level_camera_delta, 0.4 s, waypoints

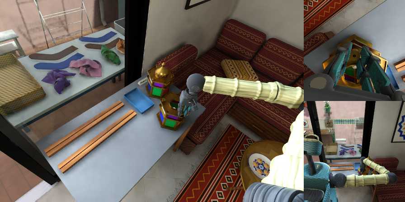R 276 744 552, 0 100 0, -100 0 3, 22. Base. Camera 948, 10 77 63, 99 -13 0

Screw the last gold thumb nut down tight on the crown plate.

R501508500500500500496 B500500500
